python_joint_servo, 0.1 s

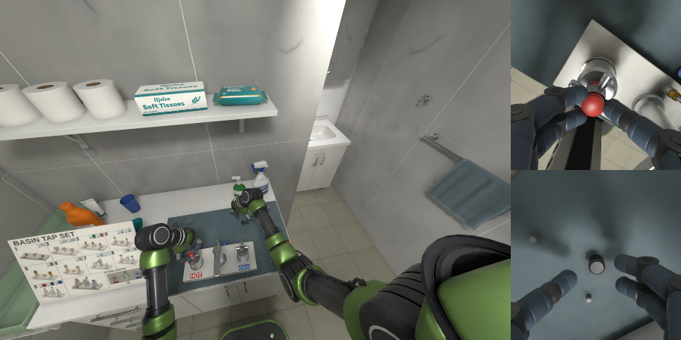R joints -15 20 78 27 -71 132, 606 -40 965, -1 -4 -100, -50 -86 4, 34, tips 0 -26 145, 12 25 147, -12 25 146. L joints 3 -5 126 34 -102 126, 430 189 1067, -2 6 -100, 45 -89 -6, 14, tips 0 15 145, 12 -16 146, -12 -15 146. Torso joints 781. Base. Camera 115 -15 1792, 71 -14 -69, -19 -98 0
right.servo_j([-0.255, 0.346, 1.361, 0.472, -1.236, 2.302])
right.gripper.move(0.034)
right.move_thumb(0.000, -0.026, 0.145)
right.move_index(0.012, 0.025, 0.147)
right.move_middle(-0.012, 0.025, 0.146)
left.servo_j([0.055, -0.079, 2.206, 0.588, -1.784, 2.207])
left.gripper.move(0.014)
left.move_thumb(0.000, 0.015, 0.145)
left.move_index(0.012, -0.016, 0.146)
left.move_middle(-0.012, -0.015, 0.146)
torso.move(0.781)
base.move(0.000, 0.000, 0.000)

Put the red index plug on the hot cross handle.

right.move_index(0.012, 0.025, 0.146)
left.servo_j([0.054, -0.082, 2.210, 0.586, -1.777, 2.213])
left.gripper.move(0.019)
left.move_thumb(0.000, 0.019, 0.145)
left.move_index(0.012, -0.019, 0.146)
left.move_middle(-0.012, -0.018, 0.146)
base.move(0.000, 0.000, 0.001)
